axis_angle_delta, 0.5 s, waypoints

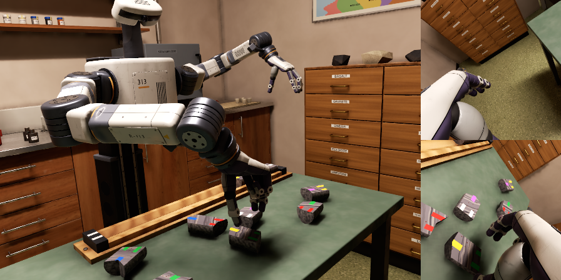R 674 -258 81, 17 0 -99, -2 100 0, 62, tips 15 8 124, 24 85 126, 7 85 126, -10 40 66, -22 39 59. L 400 440 266, 0 0 -100, -100 0 0, 96, tips 15 12 123, 21 -106 124, 4 -106 125, -13 -107 122, -28 -104 102. Base. Camera 1024 -783 366, -62 75 -21, 78 63 -6

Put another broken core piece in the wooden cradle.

right position: -1.2 0.0 -5.1; rotation: -0.75 0.15 -0.65 0.3; gripper: 6.2; thumb: 0.0 0.0 0.0; ring: 0.0 0.0 -0.1; little: 0.1 0.0 -0.1
left position: 0.0 0.0 0.0
base: 0.0 0.0 0.0
